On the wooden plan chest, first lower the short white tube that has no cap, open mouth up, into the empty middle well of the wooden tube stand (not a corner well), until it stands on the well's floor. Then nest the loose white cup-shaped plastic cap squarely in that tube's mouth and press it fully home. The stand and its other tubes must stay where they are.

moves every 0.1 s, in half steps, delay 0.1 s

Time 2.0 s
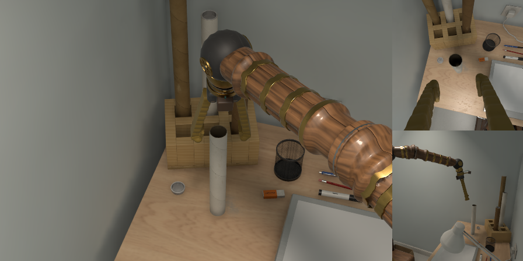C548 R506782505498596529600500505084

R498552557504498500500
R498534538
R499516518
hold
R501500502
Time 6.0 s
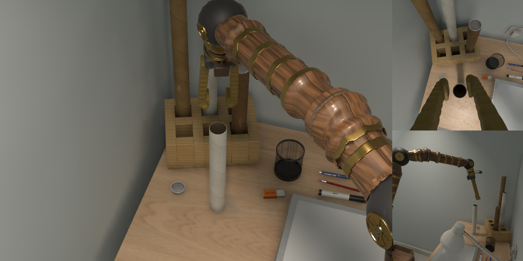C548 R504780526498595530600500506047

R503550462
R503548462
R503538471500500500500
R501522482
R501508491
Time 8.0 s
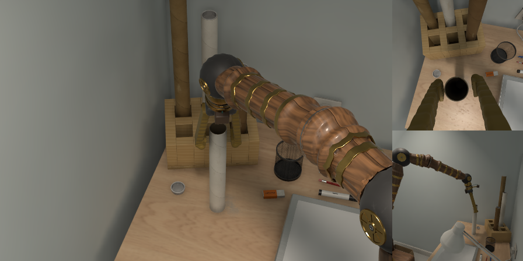C548 R505810524498595531600500506064

hold
hold
hold
hold
hold
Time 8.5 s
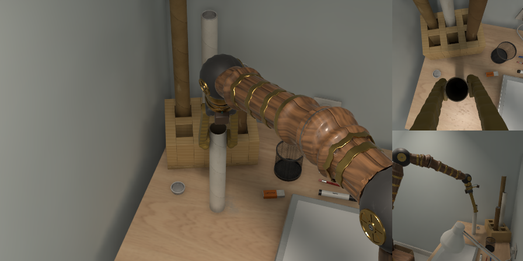C548 R505810524498595531600500506043

R500486500
R500470500
R500442500
R500420504
R498404512
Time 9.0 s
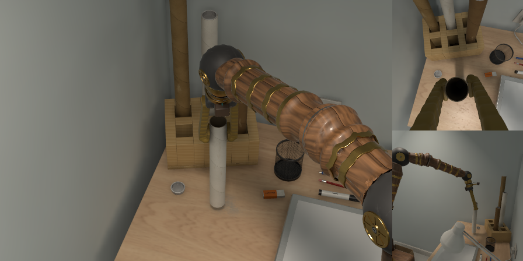C548 R505799524498595531600500506043

R498400520
R499404529
R499418535
R498442531
R499466522
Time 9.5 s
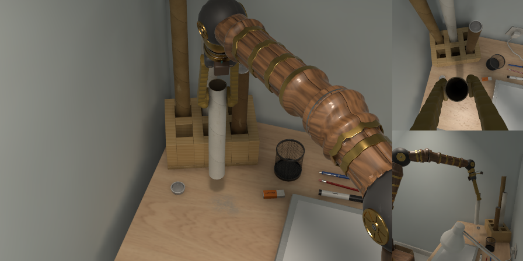C548 R504777531498595530600500506043

R500484511
hold
R500500500
hold
hold
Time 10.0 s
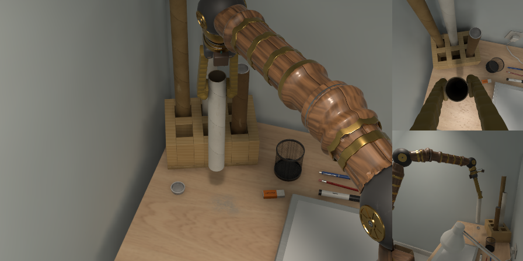C548 R504775533498595531600500506043

R499498509
R498500520
R495504541
R496504562
R495504582
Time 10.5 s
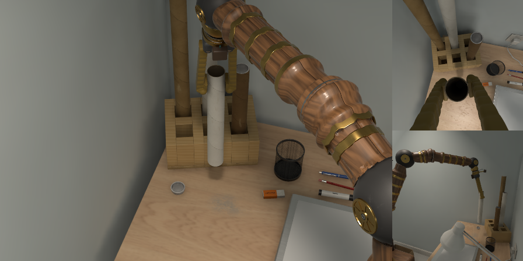C548 R503775541498595530600500506043

R494504594
R493506598
R493504598
R495508587
R495514576
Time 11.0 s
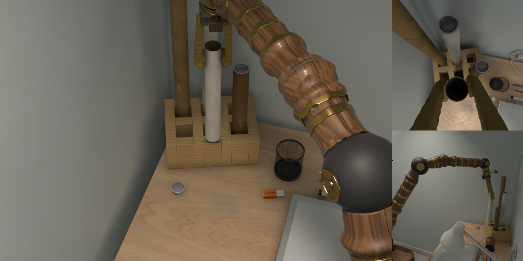C548 R502777566498596529600500506043

R498516553504500500500
R500514530
R500506511
hold
hold
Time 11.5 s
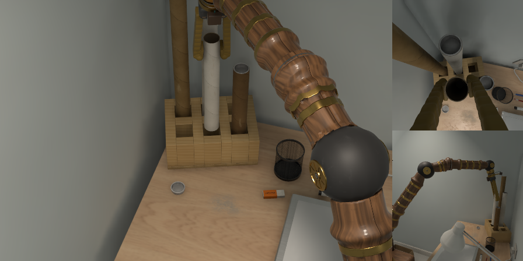C548 R501780574498595531600500506043

R500500500
hold
R499508498
R500516496
R500528496
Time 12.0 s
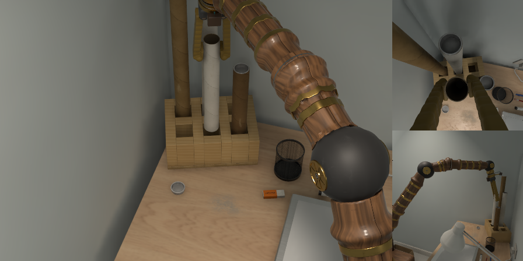C548 R501782574498595531600500506043

R501536497
R500554500
R500570500
R500576500
R500568500
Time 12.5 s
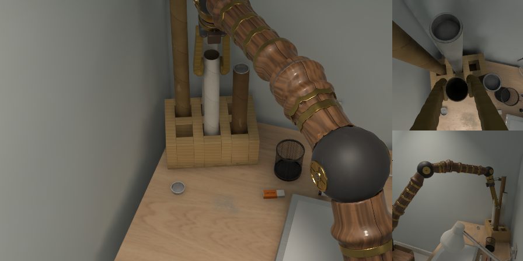C548 R501797573498595531600500506043

R500552500
R501536497
R501522497
R500514500
R500508500
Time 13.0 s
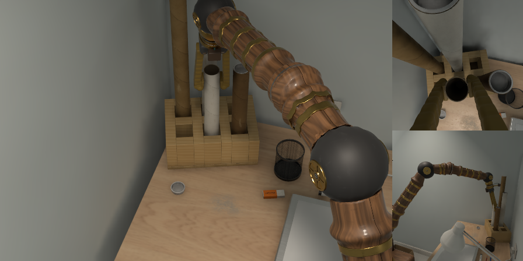C548 R501807573498595531600500506043

hold
hold
R500502500500500500510
R500502500500500500508
hold
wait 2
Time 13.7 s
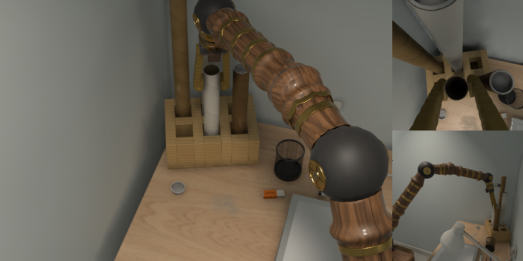C548 R501808573498595531600500506051

hold
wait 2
R501500487
R501500471
R500500454
R498506442
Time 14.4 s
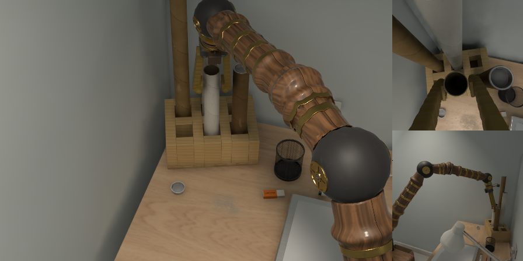C548 R501808569498595532600500506051

R484522442497500499500
R470542445496500500511
R461564449496500500500
R456576451494500500500
R451586456491500499500
